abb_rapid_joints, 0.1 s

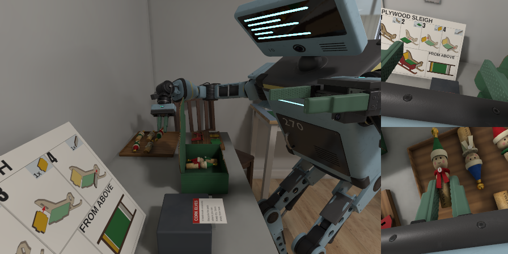R joints 95 66 -53 92 -77 74 -36, 575 -357 82, 26 52 -81, 84 -54 -7, 17. L joints 71 35 7 142 -132 82 17, 510 263 330, 93 -36 -7, -37 -93 -6, 110. Torso joints 301. Base. Camera 781 495 396, -36 -87 -33, -92 38 -2
T_ROB_R: MoveAbsJ [95.4,66.3,-52.8,92.1,-77.0,74.4,-36.0], vmax, fine, tool0;
T_ROB_R: g_MoveTo 16.8;
T_ROB_L: MoveAbsJ [71.3,35.1,7.0,142.0,-132.1,82.0,16.9], vmax, fine, tool0;
T_ROB_L: g_MoveTo 110.0;
Set_torso [301.2];
Set_base [0.0,0.0,0.0];

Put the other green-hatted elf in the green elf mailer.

T_ROB_R: MoveAbsJ [99.6,66.9,-54.3,97.2,-80.5,81.1,-22.8], vmax, fine, tool0;
T_ROB_R: g_MoveTo 15.2;
Set_base [0.1,0.1,0.0];
